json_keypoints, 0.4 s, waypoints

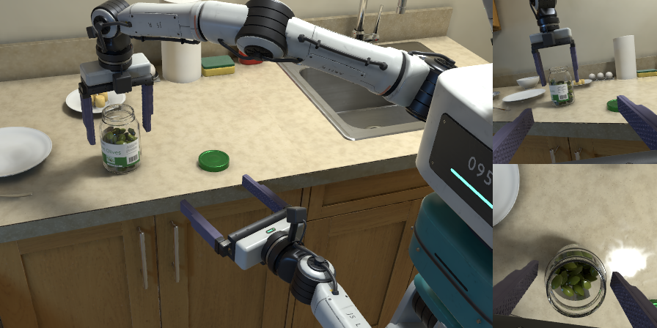R 549 -580 85, 2 -10 -99, -98 -18 0, 111. L 410 -320 78, 31 -95 1, -95 -31 0, 128. Camera 663 462 722, -30 -76 -57, -94 33 5
{"right": {"points": [547.0, -567.3, 204.6, 613.4, -568.0, 85.2, 485.0, -591.2, 85.3]}, "left": {"points": [373.3, -205.7, 77.1, 339.8, -342.6, 77.6, 480.6, -297.1, 77.8]}}

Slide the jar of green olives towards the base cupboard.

{"right": {"points": [546.6, -566.4, 209.8, 621.6, -565.5, 90.5, 476.3, -591.7, 90.3]}, "left": {"points": [373.1, -205.6, 77.5, 339.6, -342.6, 78.0, 480.4, -297.1, 78.2]}}
